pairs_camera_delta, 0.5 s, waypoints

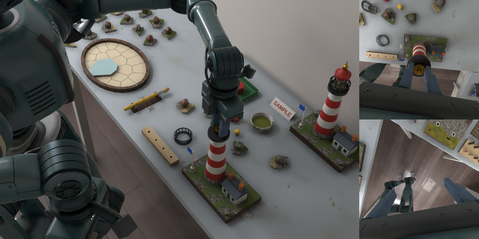R -147 206 729, 1 68 73, -26 71 -65, 110. L 98 19 1102, 0 68 74, 47 65 -60, 25. Base. Camera 1850, -1 -68 -73

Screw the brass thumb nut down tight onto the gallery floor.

R: position x=+0 y=+0 z=+0 | L: position x=-1 y=-1 z=+1 rotation rx=+0.0 ry=+42.9 rz=+47.2 grip=-10 | base forward=+0 left=+0 turn_left=+0.0
